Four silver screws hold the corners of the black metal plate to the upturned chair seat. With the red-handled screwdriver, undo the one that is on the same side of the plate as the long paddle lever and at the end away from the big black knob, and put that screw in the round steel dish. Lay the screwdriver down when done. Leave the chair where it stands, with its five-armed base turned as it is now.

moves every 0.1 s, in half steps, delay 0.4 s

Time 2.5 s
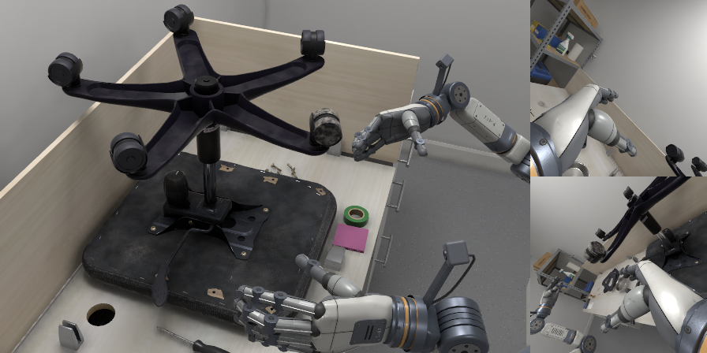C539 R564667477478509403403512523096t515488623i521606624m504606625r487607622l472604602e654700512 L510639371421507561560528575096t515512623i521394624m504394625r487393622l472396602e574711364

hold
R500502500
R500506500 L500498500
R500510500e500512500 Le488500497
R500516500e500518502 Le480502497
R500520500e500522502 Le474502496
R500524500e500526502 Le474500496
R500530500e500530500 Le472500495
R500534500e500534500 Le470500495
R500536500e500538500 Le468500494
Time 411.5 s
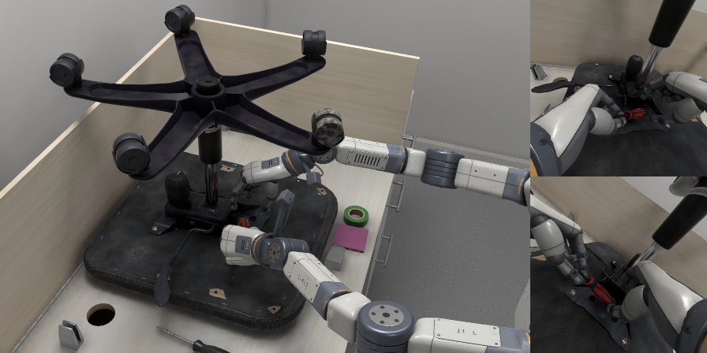C539 R498730500471594484404471503025t515519624i515574626m506544574r490540566l479539560e601699504 L497730480510568572599500486000t515459624i516447625m506456568r490459561l479460555e551684384

hold
hold
R500504500
R500508500498500500500
R500510498
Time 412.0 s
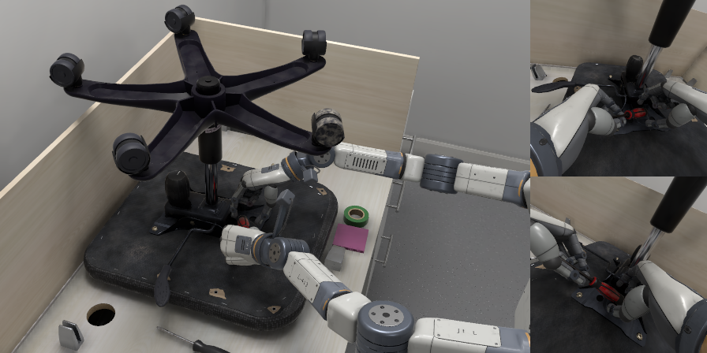C539 R498733499471592473404473511025t515519624i515574626m506544574r490540566l479539560e601701503 L497730480510568572599500486000t515459624i516447625m506456568r490459561l479460555e551684384

R500510498498500500500
R500510500
R500510502
R500508500
hold
hold
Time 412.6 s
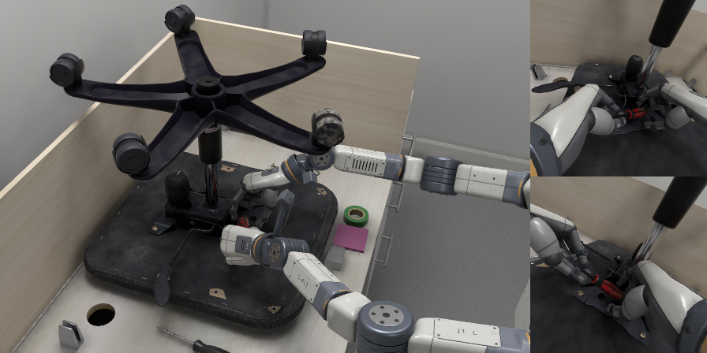C539 R498736498472592472404474511025t515519624i515574626m506544574r490540566l479539560e601702503 L497730480510568572599500486000t515459624i516447625m506456568r490459561l479460555e551684384

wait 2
R499498506
R499494512
R497494512
R498494508
R499496504
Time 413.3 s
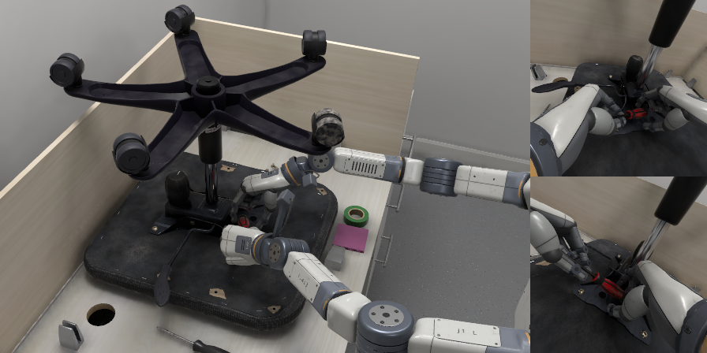C539 R498737498472592472404474511025t515519624i515575626m506544574r490540566l479539560e601702502 L497730480510568572599500486000t515459624i516447625m506456568r490459561l479460555e551684384

hold
hold
hold
Rt500506500i500493500
R498500500
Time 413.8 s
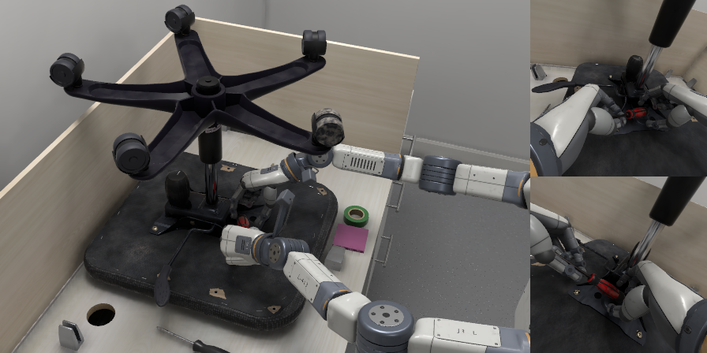C539 R498736501472592472404474511025t515519624i515575626m506544574r490540566l479539560e600701502 L497730480510568572599500486000t515459624i516447625m506456568r490459561l479460555e551684384

Rt500506500i500493500
R498500500t500505500i500493499
Rt500504500i500493500
Rt500504500i500498500
Rt500505500
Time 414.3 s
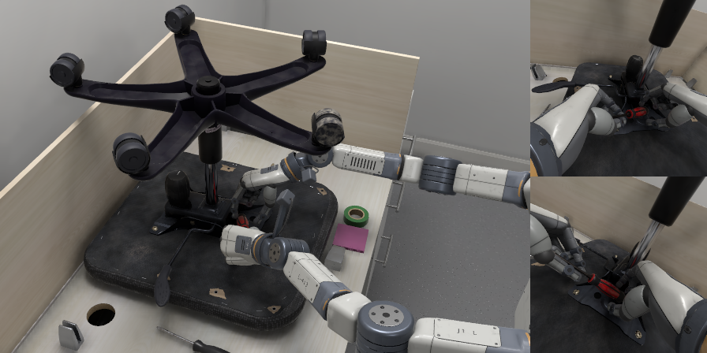C539 R497736501472592472404474511019t515523624i515570626m506544574r490540566l479539560e600701502 L497730480510568572599500486000t515459624i516447625m506456568r490459561l479460555e551684384

hold
Rt500505500
Rt500502499i500495499
Rt501509497i502487496m500500498r500500498l500500498
Rt501516494i503480493m500500497r500500497l501500497
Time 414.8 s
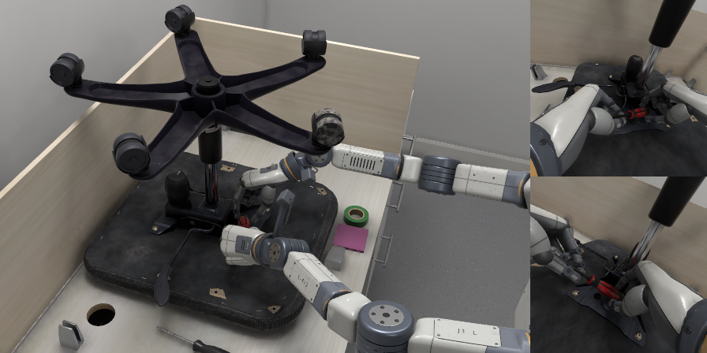C539 R497735501472592472404474511010t515529625i515565626m506544574r490540566l479539560e600701502 L497730480510568572599500486000t515459624i516447625m506456568r490459561l479460555e551684384

Rt502519493i504479492m500500497
Ri503480493m500500497r500500497l501501497
Rt501514496i502484495l500500498
Rt500505499i500494498m500499500r500501500l500499500
Rt500498500i500501500m500500502r500500502l500500502
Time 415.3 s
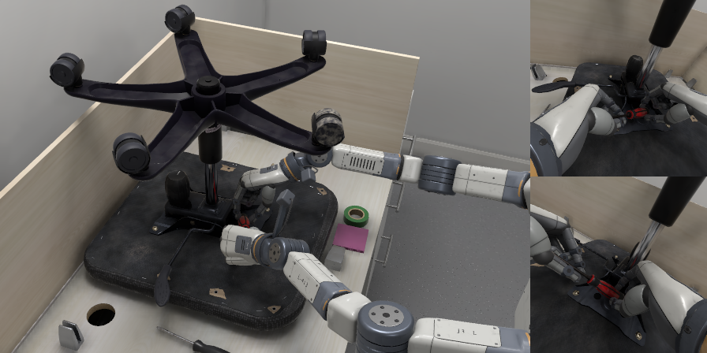C539 R497736501472592472404474511005t515533624i516563625m506544572r490540564l479539558e600701502 L497730480510568572599500486000t515459624i516447625m506456568r490459561l479460555e551684384

Rt500497500i500503500l500500502
Rt500496500i500503500
hold
Ri500502500
Ri500501500
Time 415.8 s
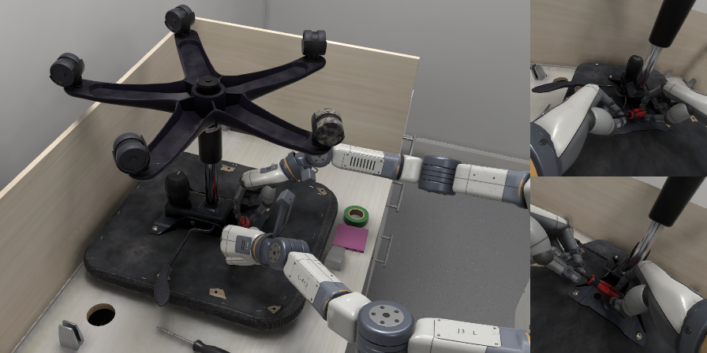C539 R497735501472592472404474511006t515532624i516563625m506543571r490540562l479539556e600701502 L497730480510568572599500486000t515459624i516447625m506456568r490459561l479460555e551684384

hold
Rt500498500m500500501r500500501l500500501
Ri499501500r500500502
R499502498t500498500m500500502l500500502
R499504496
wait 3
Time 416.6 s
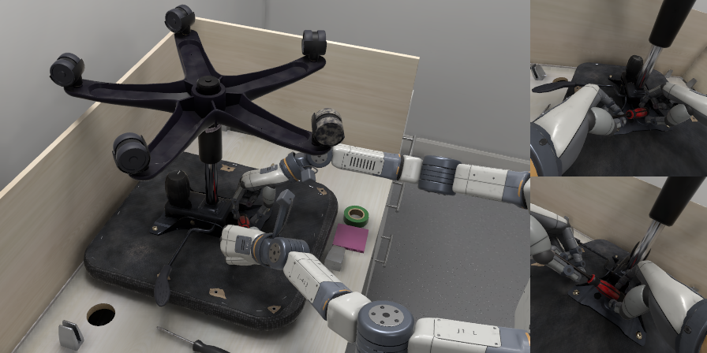C539 R497736501472592472404474511013t515527624i516567625m506544573r490540564l478539558e600701502 L497730480510568572599500486000t515459624i516447625m506456568r490459561l479460555e551684384

Rt500504500i500495500r500500501
hold
Ri500500499
R500502500t500503501i500502500
Rt500501500i500495499
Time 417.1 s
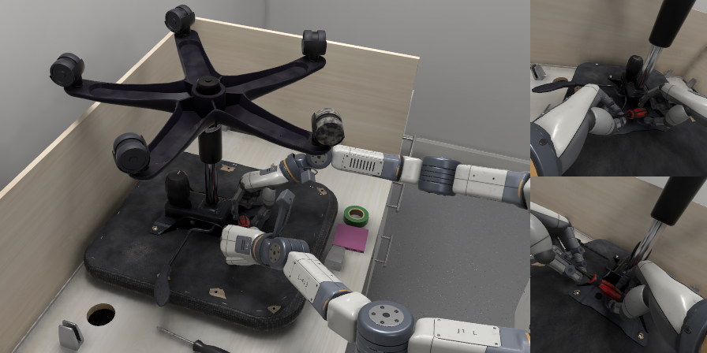C539 R497736500472592472404474511014t515527624i515568625m506544574r490540566l478539560e600702502 L497730480510568572599500486000t515459624i516447625m506456568r490459561l479460555e551684384

Rt501508497i502487497m500499498r500501498l501500498
Rt502515494i503480494m500500497r500500497
Rt502519494i503480494m500500497l501500497
Rt502518494m500500497r500500497
Rm500500497r500500497l501500497
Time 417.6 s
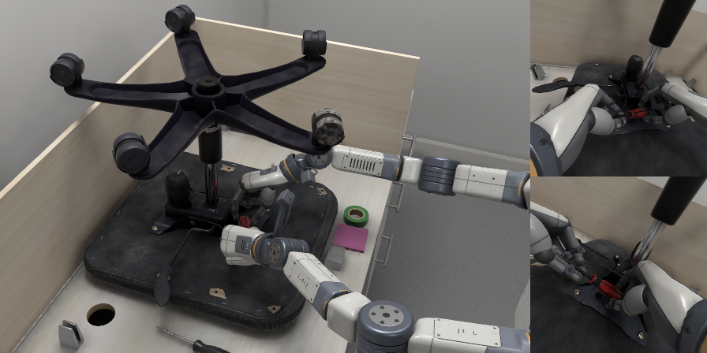C539 R497736500472592472404474511010t515530625i515566625m506544574r490540566l478539560e600702502 L497730480510568572599500486000t515459624i516447625m506456568r490459561l479460555e551684384

Rm500500497
Rm500500497r500500497l500500498
Rm500500497l500500498
R500498502
R502488509502502499500m500500497r499501497l500501498
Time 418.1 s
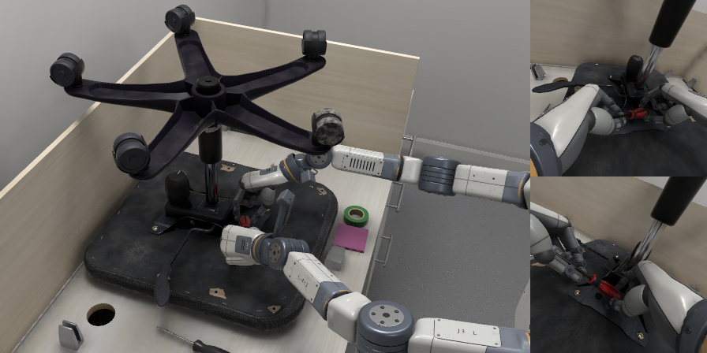C539 R497736500472592472404474511007t515532623i515563625m506544569r491540562l479539556e600702502 L497730480510568572599500486000t515459624i516447625m506456568r490459561l479460555e551684384

R503480515
R502474517
R503472515502500500500m500501498r500501499l500501499
R503472513504502499500
R504472509504502499500
R503470505504500501500r500501499l500501499
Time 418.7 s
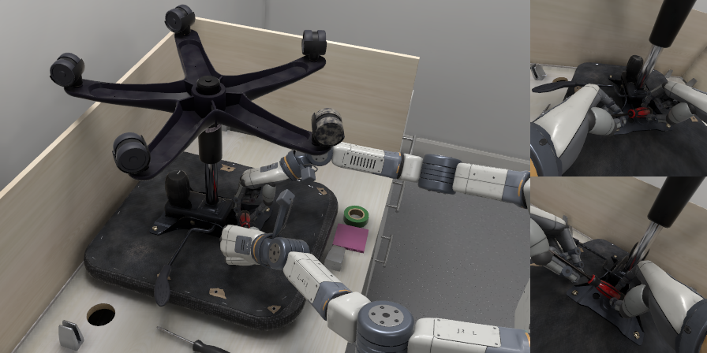C539 R497734502472592473404474512006t515532623i515563625m507544565r490541558l479540552e600700502 L497730480510568572599500486000t515459624i516447625m506456568r490459561l479460555e551684384

R503472503506500501500
R503472503506500499500
R502472500504500499500
R501470496504500499500
R501472494506500499500
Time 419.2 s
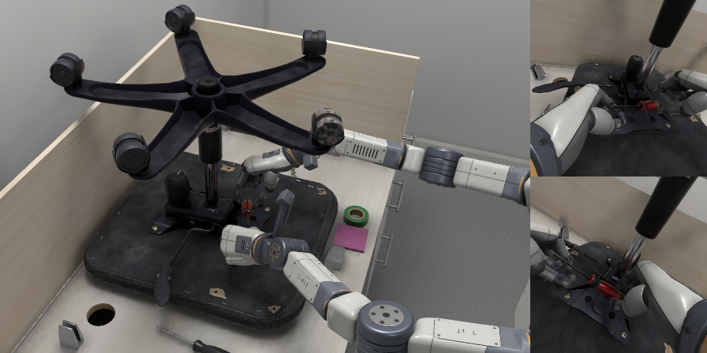C539 R498727505472593476404474511007t515532623i515563625m507545563r490542557l478541551e600697505 L497730480510568572599500486000t515459624i516447625m506456568r490459561l479460555e551684384

R501472494506500499500
R501478496504500499500
hold
hold
hold
